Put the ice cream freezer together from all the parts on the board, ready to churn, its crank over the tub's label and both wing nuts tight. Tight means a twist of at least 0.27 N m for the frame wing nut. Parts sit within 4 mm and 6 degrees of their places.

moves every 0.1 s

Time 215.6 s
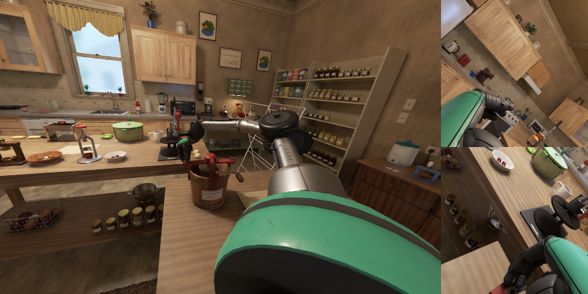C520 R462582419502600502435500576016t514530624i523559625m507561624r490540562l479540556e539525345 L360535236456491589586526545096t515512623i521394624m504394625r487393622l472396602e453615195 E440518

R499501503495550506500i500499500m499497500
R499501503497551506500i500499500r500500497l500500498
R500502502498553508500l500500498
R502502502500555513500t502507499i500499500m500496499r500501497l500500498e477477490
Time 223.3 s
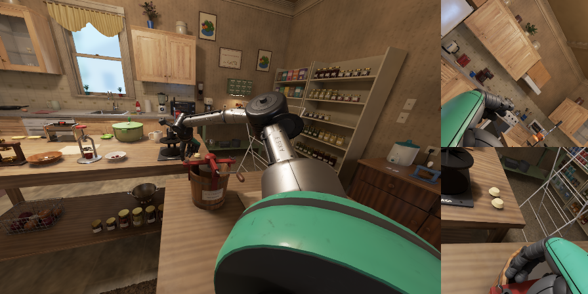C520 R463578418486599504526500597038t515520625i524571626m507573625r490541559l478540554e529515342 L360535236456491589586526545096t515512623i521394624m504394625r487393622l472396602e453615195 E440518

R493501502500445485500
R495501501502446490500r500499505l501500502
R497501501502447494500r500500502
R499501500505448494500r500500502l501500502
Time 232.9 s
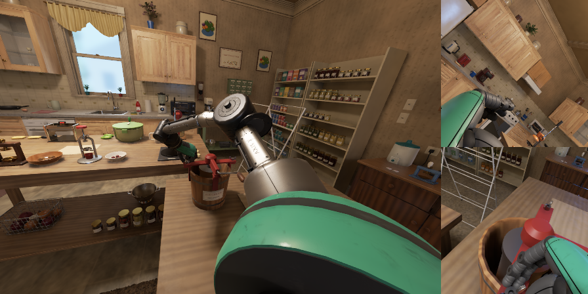C520 R464582417486592536592500538012t516530624i523555624m507559625r490542556l478542551e510517341 L360536236456491589586526545096t515512623i521394624m504394625r487393622l472396602e454616195 E440518

R501500499498485500500t499499500i500502500m500502500
R500495500497473499500t499498499i500503500m500503500
R499491502494460495500t499498499i500503500m500503500
R497491503491450491500t500494500i500510500m500508500r500499502l500499501
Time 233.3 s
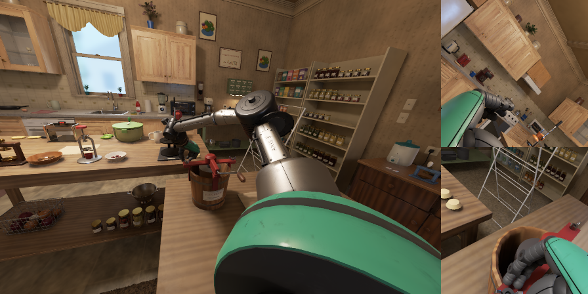C520 R464579417478595521568499574018t515528623i523559624m507563625r490542556l478542551e523515342 L360536236456491589586526545096t515512623i521394624m504394625r487393622l472396602e454616195 E440518

R495495504490446486500t500488501i500516501m500513501r501497503l500500503
R494500504493446483500t500488501i500516501m500513501r500499506l500499503
R493502503497446482500t500493501r500500504l501498506
R494501502500445485500t500498500i500505500r500499503
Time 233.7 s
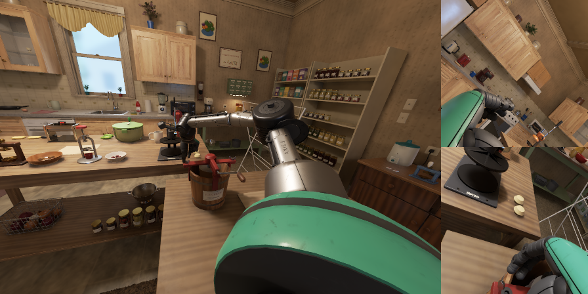C520 R463579417495600500496500600045t515516625i523576625m507576626r490540562l478540556e533518343 L360536236456491589586526545096t515512623i521394624m504394625r487393622l472396602e454615195 E440518

R496501500501446490500r500500502l500500503
R498501500502447494500r500500502l500500502
R498501500505448494500r500500502
R498501499508448493500r500500502
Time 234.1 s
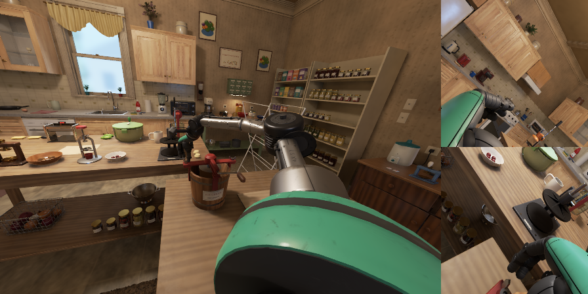C520 R463578417505600505429500570046t515517624i523577625m507577626r490540564l478539559e541525344 L360536236456491589586526545096t515512623i521394624m504394625r487393622l472396602e453615195 E440518

R498501498513447492500r500500502
R499501497516447493500
R501504498517448495500
R502507499515449498500
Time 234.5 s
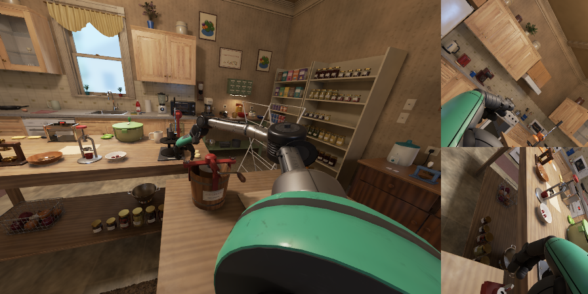C520 R463579416501595531400501503046t515516624i523577625m507577626r490540566l478539559e545531345 L360536236456491589586526545096t515512623i521394624m504394625r487393622l472396602e454616195 E440518

R503511501511455501500
R501514502506465502500
R500513502502479501500
R498507501500491500500
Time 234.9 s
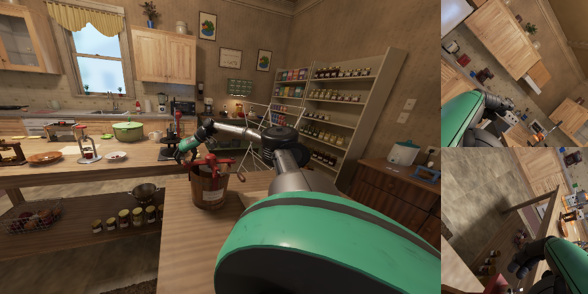C520 R463583416485592535408500461046t515516624i523577625m507577626r490540566l478539559e541534346 L360536236456491589586526545096t515512623i521394624m504394625r487393622l472396602e454615195 E440518

hold
hold
hold
hold
R498502503t500503500i500497500m500496500
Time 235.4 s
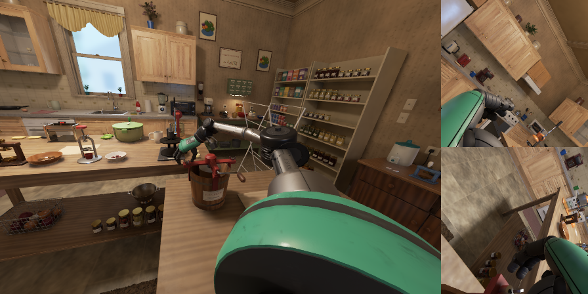C520 R463583416485592535408500461046t515516624i523577625m507577626r490540566l478539559e541534347 L360536236456491589586526545096t515512623i521394624m504394625r487393622l472396602e454616195 E440518

R498501503t500509500i500492500m500491500
Rt500512500i500489500m500487500
R498501502499503500500t500511500i500489500m500487500
R497502502497519499500t500510500i500489500m500494500
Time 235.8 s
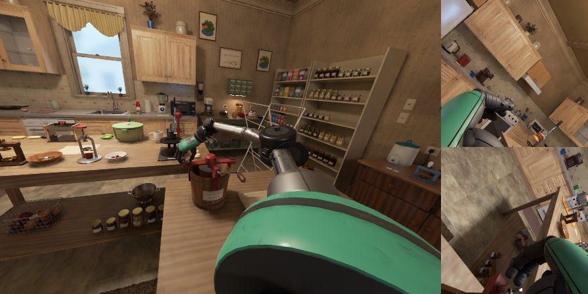C520 R463582417486593535407500462023t515528624i523566625m507564626r490540566l478539559e540534347 L360536236456491589586526545096t515512623i521394624m504394625r487393622l472396602e454615195 E440518

R496502501494536498500t500503500i500495500m500497499
R495502502490547500500t500499500i500498500
R495503503485551502500t502506498i500499499m499494498r500500499
R495503505483552505500t502513496i499496498m499492497r500500497l501500497e497481496
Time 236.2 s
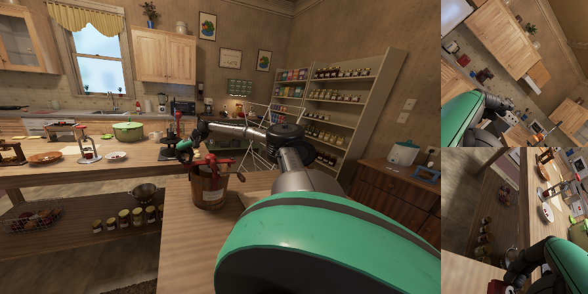C520 R463583417505597524402499521019t514528625i523561625m507563626r490540566l478539559e543531346 L360536236456491589586526545096t515512623i521394624m504394625r487393622l472396602e454616195 E440518

R497503506483553508500t503518495i499494498m499490497e495479496
R498503505487552509500t503517495r500500497e495478495
R499503505492551508500t502517495i500497499r500500497l501501498e492474493
R499503504495550506500i500497499m500493497l501501498e485471492
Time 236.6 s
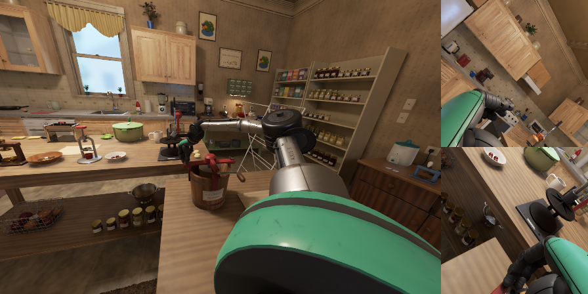C520 R463583417502600502442499581011t515532624i523556623m506559625r490540562l479540556e539522344 L360535236456491589586526545096t515512623i521394624m504394625r487393622l472396602e453615196 E440518

R499503504496552507500r500500497l500500498e479471491
R499503503498552509500m500492497l500500498
R500503503499543509500t503516495i500499500r500501497l500500498
R500503502500532508500t505516495l500501498
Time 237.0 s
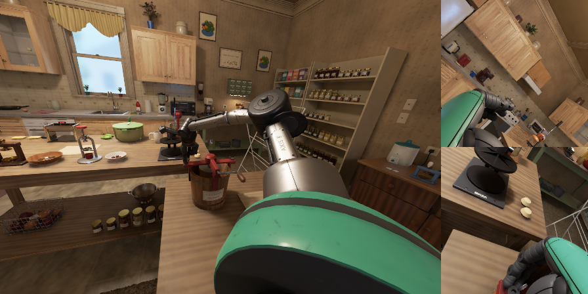C520 R463583418490599502506499600010t510532624i523554623m507561625r490540559l479540553e530513342 L360536236456491589586526545096t515512623i521394624m504394625r487393622l472396602e454616196 E440518

R501504502500526507500t509516495r500501498l500501498
R501504502501524507500
R501504502502523508500t508517495i499498499m498488496r500501499l500501499
R501504501502522507500
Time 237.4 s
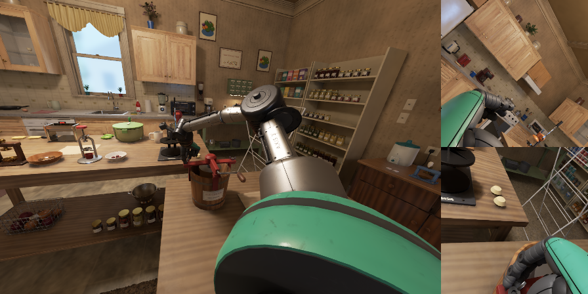C520 R463582418480598510538499592011t507532623i523553623m508561626r490541557l478541551e526511341 L360536236456491589586526545096t515512623i521394624m504394625r487393622l472396602e454615196 E440518

R501504501501518505500
R501504501501513503500i500499500r499501499
R501504501500510502500
R501504500500509502500e497494496
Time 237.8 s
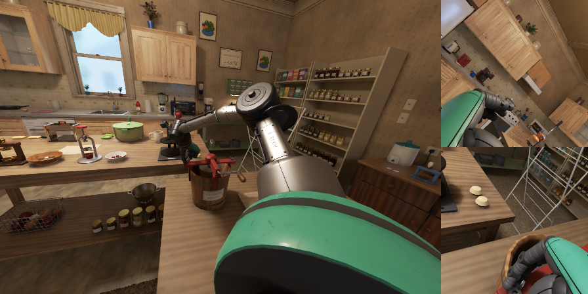C520 R463582418477596517554499584010t504532623i522552622m508561626r490542556l478542551e523511340 L360536236456491589586525545096t515512623i521394624m504394625r487393622l472396602e454615195 E440518

R501504500500509502500
R501504500500509502500
R502504500500509502500t513516497r500501500
R502504500500509501500t513515497i500501501e502500501
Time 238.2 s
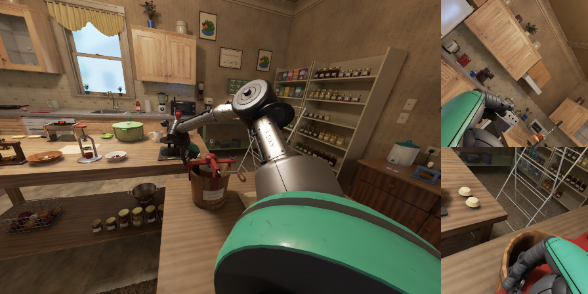C520 R463581418475595521564499577009t503533623i522551622m508562626r490542556l478542551e521509339 L360535236456491589586525545096t515512623i521394624m504394625r487393622l472396602e454615195 E440518

R502504500500510501500e502502502
R502504500500510501500t513514498m498488496e502502502
R502504500500509501500t513512498i501501500m498489496e502502501
R499502501500499500500t513511499i501501501m497492497e506495498
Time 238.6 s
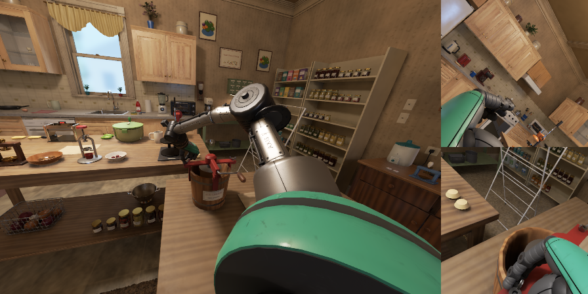C520 R463582418476594526572499570010t502532623i522553623m509562627r490543556l478542551e520512340 L360536236456491589586526545096t515512623i521394624m504394625r487393622l472396602e454615195 E440518

R499502501m497492496
hold
Rt513512498i500499500m498488496
hold
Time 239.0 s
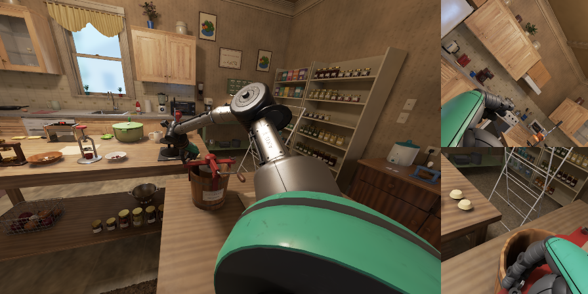C520 R463582418476594525568499573011t503532623i523553624m508562627r490543556l478542551e520511340 L360536236456491589586526545096t515512623i521394624m504394625r487393622l472396602e454616195 E440518

R500502501499502500500t512509499i500501500m498490497
R499503501499505500500t512508499r500500501l501499501
R499503500499509500500t512507500m499491497r500499502l501499502e497501500
R499503500499512500500t513506500i500503500m499494497r500499503l501499503e497505502
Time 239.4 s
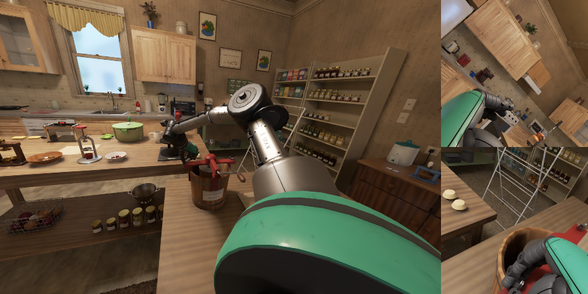C520 R463582418478594526574499568012t502531623i523554624m508562627r490542558l479541552e518511340 L360536236456491589586526545096t515512623i521394624m504394625r487393622l472396602e454615195 E440518

R499503500499513500500m498496497r500499503l500499503
R499502500500513500500t513505501i500503501r500499503l500499503
R499502500500512500500r500499503e493502500
R500502500500510500500t514505501l501500502
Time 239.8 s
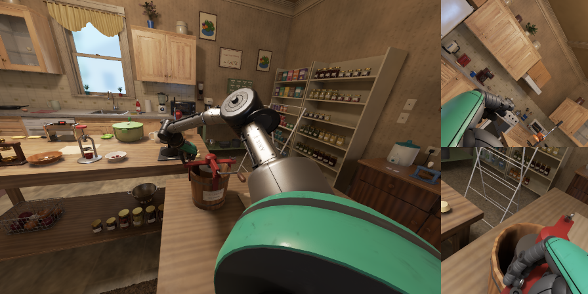C520 R463582418482594529583499556014t500533623i523558625m509564627r490541562l478540556e514514341 L360536236456491589586526545096t515512623i521394624m504394625r487393622l472396602e454615195 E440518

R500502500500507500500e501503502
R500502500500506500500t515504501r500500501
R499501500500500500500e505494498
Rr500500501
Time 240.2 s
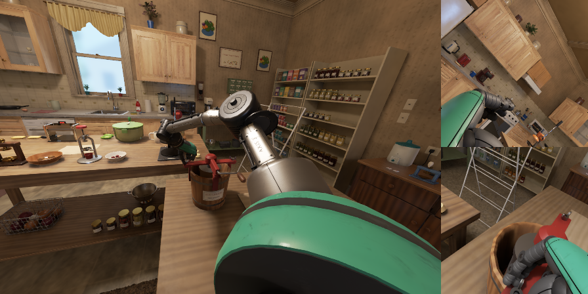C520 R463582418482594529583499555014t499533623i523558625m508565627r490541563l479540557e513516341 L360536236456491589586526545096t515512623i521394624m504394625r487393622l472396602e454616195 E440518

Rl500499501
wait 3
Rt515503501
Rm498493498
R499501500500501500500t514501502i501502500m498495498r500500501
R499501500500500500500t513492502i501512501m498505499l500500501
